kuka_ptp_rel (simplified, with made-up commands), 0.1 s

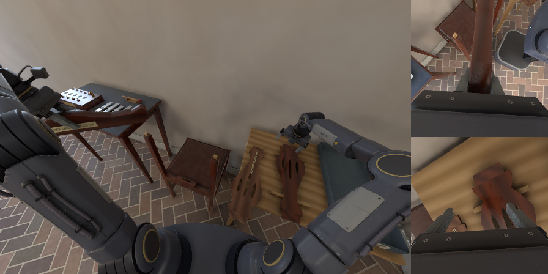R joints 38 45 39 70 128 -61 -136, 605 -399 104, 24 -4 -97, -59 -80 -11, 110. L joints 17 19 -43 48 26 115 62, 373 502 378, 16 -43 -89, -94 -35 0, 32. Torso joints 419. Base. Camera 53 9 694, 68 7 -73, 11 -99 0

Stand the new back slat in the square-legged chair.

R: PTP_REL {A1 0.65, A2 1.42, A3 0.44, A4 -2.52, A5 -1.30, A6 -2.66, A7 -9.63}
R: GRIP(110.0)
L: GRIP(0.5)
